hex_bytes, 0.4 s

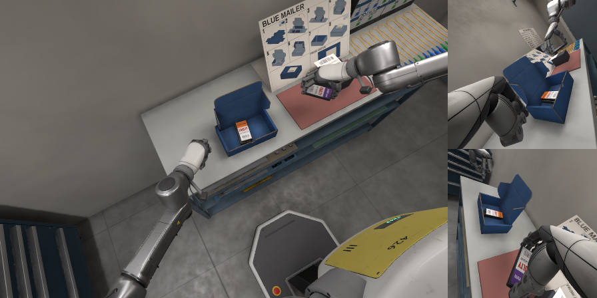R 300 753 506, 0 100 0, -92 0 38, 88, tips 10 0 134, 25 103 136, 7 104 135, -11 104 131. L -111 786 300, 17 88 44, -31 47 -83, 0, tips 22 -48 87, 19 -51 134, 7 -47 81, -11 -43 71. Base. Camera 1786, -6 93 36, 100 7 0

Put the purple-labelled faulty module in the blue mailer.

C1AA498167F27F95194C9800800800800800800800800800800800800800800800800800800FFF800800800800800800800800800800800800800800800
